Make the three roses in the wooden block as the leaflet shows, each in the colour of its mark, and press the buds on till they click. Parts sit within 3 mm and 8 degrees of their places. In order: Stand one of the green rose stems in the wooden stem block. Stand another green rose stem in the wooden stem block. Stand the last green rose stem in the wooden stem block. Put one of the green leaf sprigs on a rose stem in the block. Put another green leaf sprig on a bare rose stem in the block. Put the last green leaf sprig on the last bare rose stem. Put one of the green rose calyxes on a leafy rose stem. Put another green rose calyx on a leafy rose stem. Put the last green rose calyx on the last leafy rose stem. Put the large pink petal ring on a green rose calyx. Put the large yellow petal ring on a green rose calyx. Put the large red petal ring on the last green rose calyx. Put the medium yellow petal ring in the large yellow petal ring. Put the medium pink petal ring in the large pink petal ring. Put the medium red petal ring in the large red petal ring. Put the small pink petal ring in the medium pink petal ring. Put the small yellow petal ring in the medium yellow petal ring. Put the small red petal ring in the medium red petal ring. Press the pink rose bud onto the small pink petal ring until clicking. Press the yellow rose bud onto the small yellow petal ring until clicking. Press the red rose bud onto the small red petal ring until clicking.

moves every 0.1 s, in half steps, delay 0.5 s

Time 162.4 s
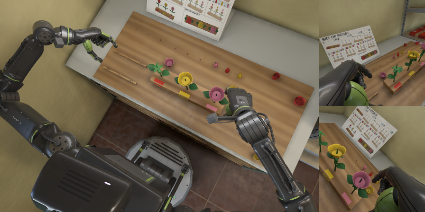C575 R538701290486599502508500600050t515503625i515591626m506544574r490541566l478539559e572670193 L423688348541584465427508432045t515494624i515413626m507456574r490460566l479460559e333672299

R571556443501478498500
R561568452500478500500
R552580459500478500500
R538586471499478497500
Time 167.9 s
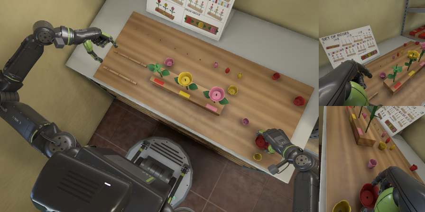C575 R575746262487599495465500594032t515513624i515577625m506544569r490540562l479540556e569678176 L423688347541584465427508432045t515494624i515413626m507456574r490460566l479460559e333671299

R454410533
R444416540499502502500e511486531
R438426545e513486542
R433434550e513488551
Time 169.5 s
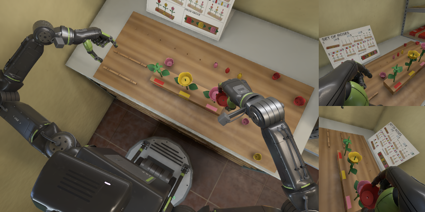C575 R526692301487599496470500595032t514513624i515577625m506544569r490541561l479540556e571664213 L423688348541584466427508432045t515494624i515413626m507456574r490460566l479460559e333671299

R418492561
R418496561502502501500
R416502560
R418510561e431488571
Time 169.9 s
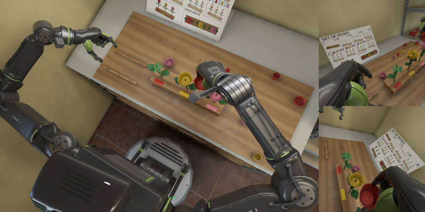C575 R507688315487599495471501596032t514513624i515577625m506544569r490541561l479540556e563659233 L423688348541584465427508432045t515494624i515413626m507456574r490460566l479460559e333671299

R422520556500502500500
R432528548503504499500
R457534530
R481530514
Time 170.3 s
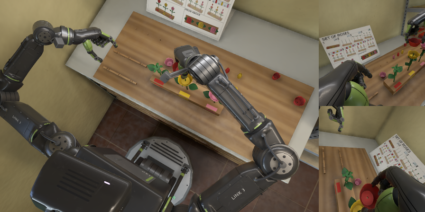C575 R486688331486599496472500596032t514513624i515577625m506544569r490541561l479540556e551656251 L423688348541584465427508432045t515494624i515413626m507456574r490460566l479460559e333671299

R497518503
hold
R502498496
hold
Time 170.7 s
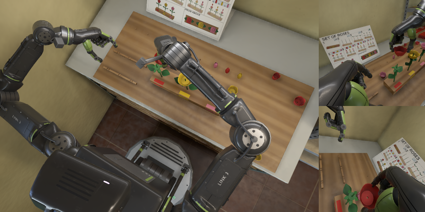C575 R474694341487599496473500596032t514513624i515577625m506544569r490541561l479540556e538656262 L423688348541584465427508432045t515494624i515413626m507456574r490460566l479460559e333671299

hold
hold
hold
hold
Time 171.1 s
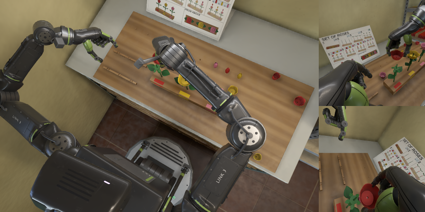C575 R473697341487599497474500596032t514513624i515577625m506544569r490541561l479540556e538658263 L423688347541584465427508432045t515494624i515413626m507456574r490460566l479460559e333671299

hold
R502498494
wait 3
R494502493
R485504489
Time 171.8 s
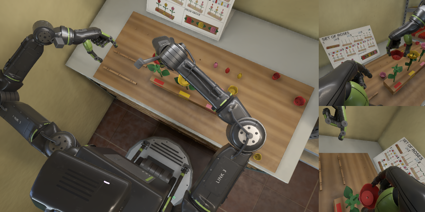C575 R473697341487599497474500596032t514513624i515577625m506544569r490541561l479540556e538658263 L423688348541584465427508432045t515494624i515413626m507456574r490460566l479460559e333671299

R477508488
R477508488
R485508489
R492508492
R498510495
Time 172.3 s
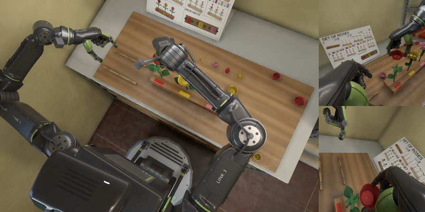C575 R473698341487599497474500596032t514513624i515577625m506544569r490541561l479540556e538658263 L423688348541584465427508432045t515494624i515413626m507456574r490460566l479460559e333671299

R502510496
R503510499
R501508498
R500504496
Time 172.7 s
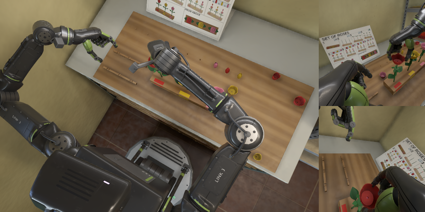C575 R468700339487599497474500596032t514513624i515577625m506544569r490541561l479540556e537659264 L423688348541584465427508432045t515494624i515413626m507456574r490460566l479460559e333671299

hold
hold
R503508499
R503520499
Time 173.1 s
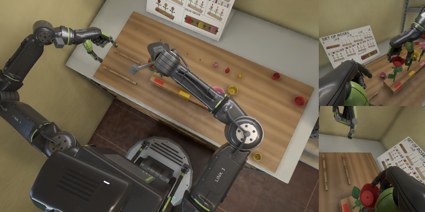C575 R468703339487599497474500596032t514513624i515577625m506544569r490541561l479540556e537660264 L423688348541584465427508432045t515494624i515413626m507456574r490460566l479460559e333671299

R503522499e499508502
R503518497t501503500e499506502
R503510497500500500500t500501500i500499500e500502500
Rt500499500i500501500
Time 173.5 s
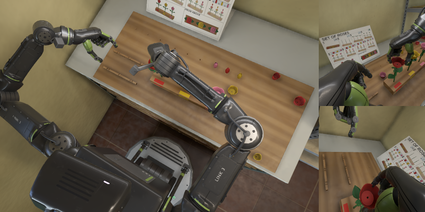C575 R468704339487599497474500596032t514513624i515577625m506544569r490541561l479540556e537661264 L423688348541584465427508432045t515494624i515413626m507456574r490460566l479460559e333671299

Rt500497500i500503500
Rt500494500i500505500
Rt500492500i500510500m500500502r500500502l500500502
Rt500496500i500508500m500500504
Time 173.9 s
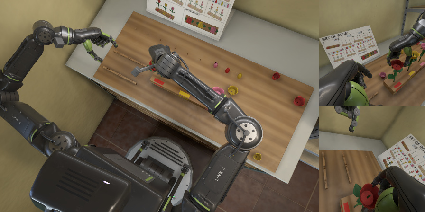C575 R468708339487599496474500596032t514513624i515577625m506544569r490541561l479540556e538662264 L423688348541584465427508432045t515494624i515413626m507456574r490460566l479460559e333671299

Rm500500504l500499502
Rm500500503r500500502l500500502
hold
hold
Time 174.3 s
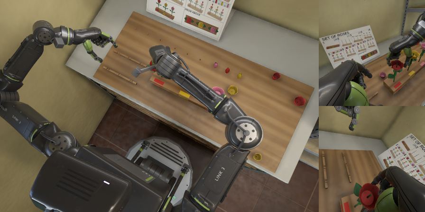C575 R469708339487599496474500596040t514508624i515582625m506544569r490541561l479540556e538662264 L423688348541584465427508432045t515494624i515413626m507456574r490460566l479460559e333671299

Rr500499501l501500501
hold
Rr500499501
hold
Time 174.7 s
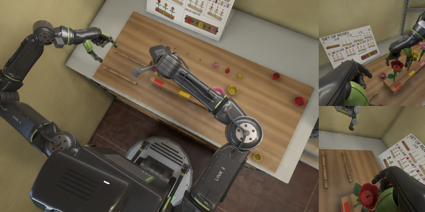C575 R469708339487599496474500596044t514506624i515587625m506543574r490541565l479539559e538662264 L423688348541584465427508432045t515494624i515413626m507456574r490460566l479460559e333671299

R499494497
R501482498
R506466496t500506500i500495500
R528456490500498500500t501505500m500500499r500500499l500500499
R553454483499496502500m500500501r500500501l500499500
R576460478499494502500t501504500i501496500m500500499r499500500l500500499
R591468475499492502500t500499500i500499500m500500501l500500501
R598476474498492504500t500503500i500496500m500500499r500500499l500500499e550502454
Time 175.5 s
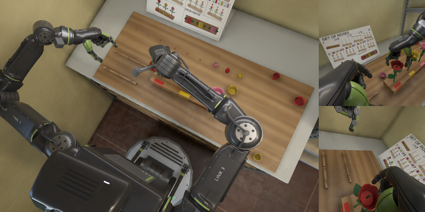C575 R469705339487599496474500596043t514507624i515586625m506543574r490540566l479539560e538661263 L423688348541584465427508432045t515494624i515413626m507456574r490460566l479460559e333671299

R600482473499492502500t500499500i500501500m500500501r500500501l500500501
R600486473499494502500
R600494473499494502500t500499500r500500501
R600502474499492502500
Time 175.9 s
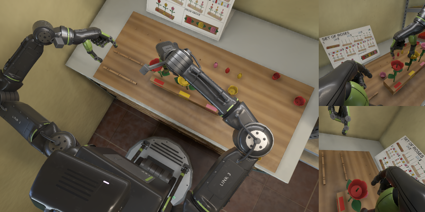C575 R482697336486599496470500595035t515512624i515581625m506543574r490540566l479539559e547660255 L423688348541584465427508432045t515494624i515413626m507456574r490460566l479460559e333671299

R600512474497492501500
R598520474497492501500e524522462
R595528475499494502500e523520462
R591542475499494502500e519526465
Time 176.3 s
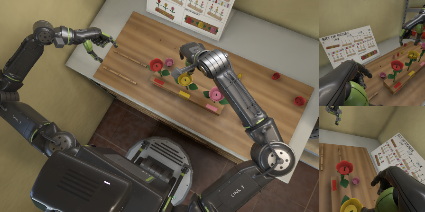C575 R506694329485599495465500594036t515512624i515581625m506543574r490540566l479539560e558662244 L423688348541584465427508432045t515494624i515413626m507456574r490460566l479460559e333671299

R584554476499492502500
R573568481499492502500
R563578483499494502500
R549586486499494502500
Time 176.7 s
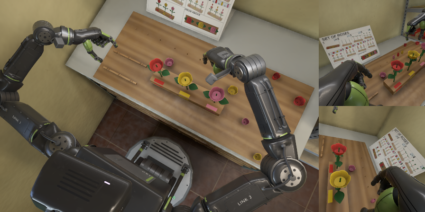C575 R528698324484598493459500591036t515512624i515582625m506543574r490540566l479539560e564668234 L423688348541584465427508432045t515494624i515413626m507456574r490460566l479460559e333671299

R535592489500494500500
R520590493500494500500e495536502
R512582496500494500500
R506562496500496500500
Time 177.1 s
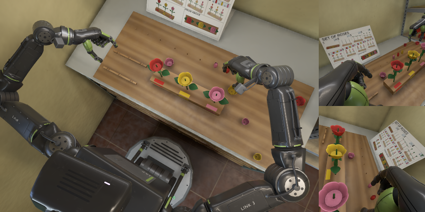C575 R545713320482598491454500589036t515512624i515582625m506543574r490540566l479539560e566676229 L423688348541584465427508432045t515494624i515413626m507456574r490460566l479460559e333671299

R503540497
R501518498
hold
hold
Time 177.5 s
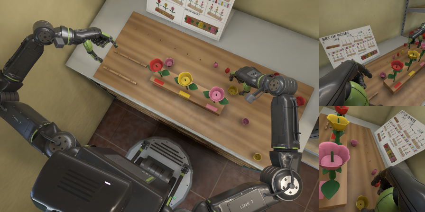C575 R550733318482598490450500587036t515512624i515582625m506543574r490540566l479539560e565685229 L423688348541584465427508432045t515494624i515413626m507456574r490460566l479460559e333671299

hold
hold
R501508503
R500518506
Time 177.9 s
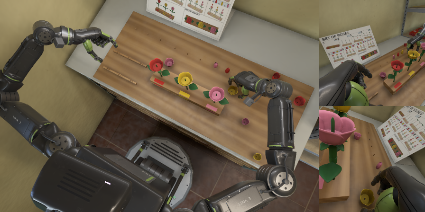C575 R550739318482598489450500586036t515512624i515582625m506543574r490540566l479539560e564688230 L423688348541584465427508432045t515494624i515413626m507456574r490460566l479460559e333671299

R498526506
R498528504
R499524502
R500518500
R501510498
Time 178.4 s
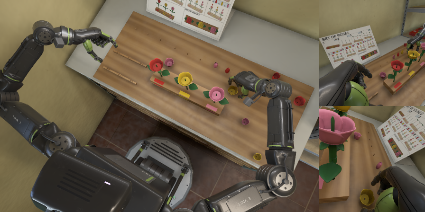C575 R550741319482598489450500586036t515512624i515582625m506543574r490540566l479539560e563689231 L423688348541584465427508432045t515494624i515413626m507456574r490460566l479460559e333671299

hold
hold
Rt500506500i500495500
hold
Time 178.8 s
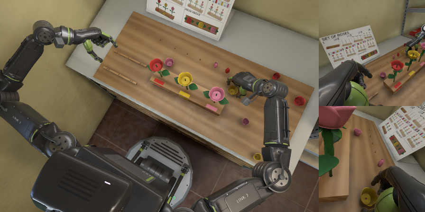C575 R550746320482598489450500586036t515512624i515582625m506543574r490540566l479539560e562692232 L423688348541584465427508432045t515494624i515413626m507456574r490460566l479460559e333671299

Ri500495500
Rt500504500i500495500
Rt500503500
Rt500503500i500496500
Rt500503500i500496500
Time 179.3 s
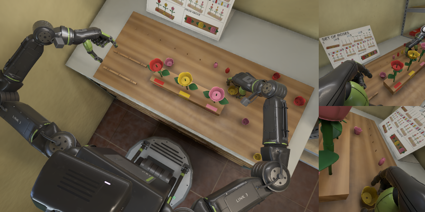C575 R550747320482598489450500586033t515514624i515579625m506543574r490540566l479539560e562692232 L423688348541584465427508432045t515494624i515413626m507456574r490460566l479460559e333671299

Rt500499500i500501500
Rt500502500i500498500m500500498r500500498l500500499
Rm500500497r500500497l500500497
Rt500503500i500496500m500500497
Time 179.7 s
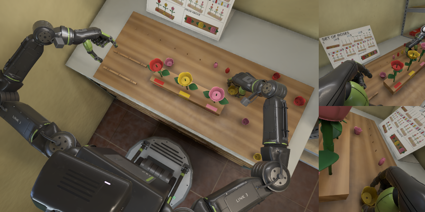C575 R550747320482598489450500586025t515519624i515574625m506543574r490540566l479539560e562692232 L423688348541584465427508432045t515494624i515413626m507456574r490460566l479460559e333671299

Rt500504500m500500497r500501498l501500497
Rr500501498l501501498
Rt500504499i500496499m500500498
hold
R501496498r500500499
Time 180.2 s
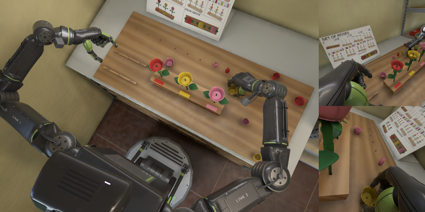C575 R550747320482598489450500586024t515519624i515573625m506543572r490540564l478539557e562692232 L423688348541584465427508432045t515494624i515413626m507456574r490460566l479460559e333671299

R499482497
R499462497500502500500
R497432497500508500500e514464486
R493408497500512500500e517454485
R486396498500514500500e514452486
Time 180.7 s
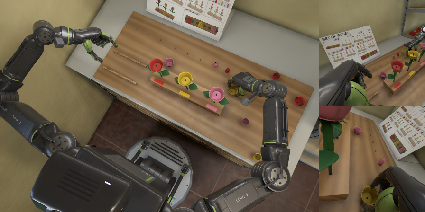C575 R550747320482598489450500586023t515520624i515572625m506544569r490541562l479540556e562692232 L423688348541584465427508432045t515494624i515413626m507456574r490460566l479460559e333671299

R479394498499514502500e511450489
R470396498499514502500
R458400502500514500500
R445408501500514500500
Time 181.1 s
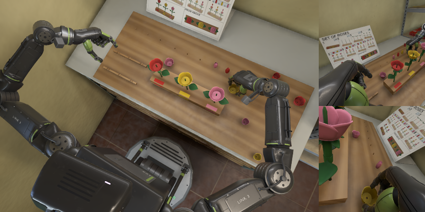C575 R549736320482598490453500588023t515520624i515572625m506544569r490541562l479540556e565685230 L423688348541584465427508432045t515494624i515413626m507456574r490460566l479460559e333671299

R436414502500514500500
R425426503500512500500
R413438505499508502500e486458522
R404454506 Le500498500
